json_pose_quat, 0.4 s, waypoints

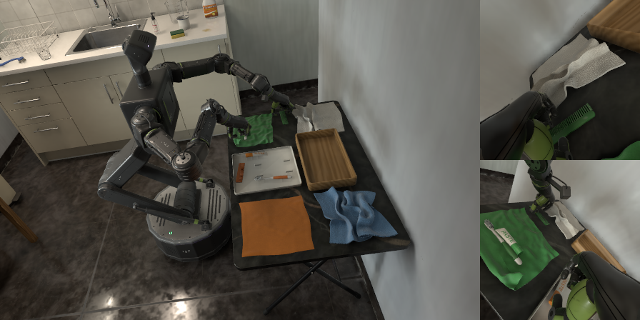R 413 -135 98, 0 0 -100, 94 33 0, 15, tips 17 26 107, 17 68 108, 7 43 74, -10 40 66, -21 39 60. L 621 113 16, 0 1 -100, -100 -5 0, 23, tips 16 -21 106, 17 -73 108, 6 -43 74, -10 -40 66, -22 -39 60. Base. Camera 547 -1335 1029, -10 74 -66, 99 0 -15
{"right": {"position": [0.413, -0.135, 0.098], "rotation": [0.001, 0.578, 0.816, 0.000], "gripper": 0.015, "thumb": [0.017, 0.026, 0.107], "index": [0.017, 0.068, 0.108], "middle": [0.007, 0.043, 0.074], "ring": [-0.010, 0.040, 0.066], "little": [-0.021, 0.039, 0.060]}, "left": {"position": [0.621, 0.113, 0.016], "rotation": [0.003, -0.723, 0.691, 0.003], "gripper": 0.023, "thumb": [0.016, -0.021, 0.106], "index": [0.017, -0.073, 0.108], "middle": [0.006, -0.043, 0.074], "ring": [-0.010, -0.040, 0.066], "little": [-0.022, -0.039, 0.060]}, "base": [0.000, 0.000, 0.000]}

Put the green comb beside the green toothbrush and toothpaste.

{"right": {"position": [0.414, -0.135, 0.098], "rotation": [0.001, 0.578, 0.816, -0.001], "thumb": [0.017, 0.025, 0.107]}, "left": {"position": [0.623, 0.110, -0.003], "rotation": [0.003, -0.728, 0.685, 0.003], "thumb": [0.016, -0.020, 0.106], "index": [0.017, -0.073, 0.107], "middle": [0.006, -0.044, 0.074], "ring": [-0.009, -0.040, 0.066]}}
